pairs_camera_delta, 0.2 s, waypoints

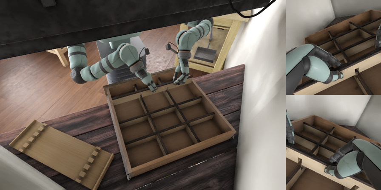R 56 -36 726, 48 50 72, 30 68 -67, 4, tips 12 30 104, 16 46 105, 4 47 105. L 161 -64 748, -37 73 57, -40 -68 62, 3, tips 13 -29 105, 22 -44 106, 4 -46 105. Base. Camera 1452, -3 -65 -76

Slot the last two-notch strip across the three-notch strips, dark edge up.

R: position x=+1 y=+0 z=+0 rotation rx=+0.1 ry=+0.0 rz=+0.0 grip=-4 thumb thumb_x=+4 thumb_y=+22 thumb_z=-10 index index_x=+1 index_y=-13 index_z=-5 middle middle_x=+0 middle_y=-7 middle_z=-3 | L: position x=-1 y=+0 z=+0 rotation rx=-0.1 ry=+0.1 rz=+0.2 grip=-3 thumb thumb_x=+3 thumb_y=-23 thumb_z=-9 index index_x=-6 index_y=+16 index_z=-8 middle middle_x=+0 middle_y=+7 middle_z=-3 | base forward=+0 left=+0 turn_left=+0.0
